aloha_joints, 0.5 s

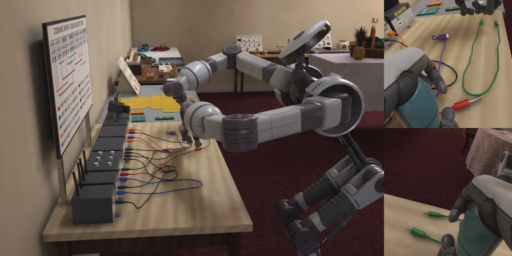R joints 151 58 -128 102 -67 111 50, 586 -458 62, -3 -34 -94, -100 9 -1, 13, tips 24 35 133, 26 82 135, 9 54 93. L joints 124 32 -96 110 93 -43 22, 622 -136 35, -30 -17 -94, -50 87 0, 15, tips 24 -34 133, 26 -83 135, 9 -55 93. Torso joints 291. Base. Camera 793 1691 702, -8 -95 -30, -100 9 0
[2.168, 0.557, -1.675, 1.915, 1.624, -0.749, 0.376, 0.13, 0.024, -0.034, 0.133, 0.026, -0.083, 0.135, 0.009, -0.055, 0.093, 2.634, 1.019, -2.234, 1.785, -1.173, 1.936, 0.880, 0.11, 0.024, 0.035, 0.133, 0.026, 0.082, 0.135, 0.009, 0.054, 0.093, 0.291, 0.000, 0.000, 0.000]

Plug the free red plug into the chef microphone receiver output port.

[2.129, 0.538, -1.708, 1.935, 1.520, -0.713, 0.444, 0.13, 0.024, -0.033, 0.133, 0.025, -0.083, 0.135, 0.009, -0.055, 0.093, 2.634, 1.019, -2.234, 1.785, -1.173, 1.935, 0.880, 0.11, 0.024, 0.034, 0.133, 0.026, 0.082, 0.135, 0.009, 0.054, 0.093, 0.291, 0.000, 0.000, 0.000]
